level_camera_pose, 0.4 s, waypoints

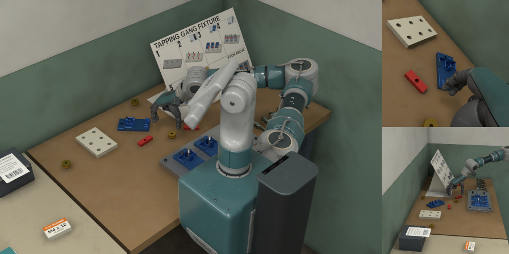R -86 1085 1389, -2 100 0, -88 -2 48, 74, tips 15 2 125, 24 91 126, 7 91 126, -10 41 66, -21 39 59. Base. Camera 1159, 0 62 78, 100 0 0
R479771597498600500412498548074t500500500i500500500m500500500r500500500l500500500 B500500500

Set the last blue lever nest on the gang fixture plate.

R458773608498600501462498593074t500499500
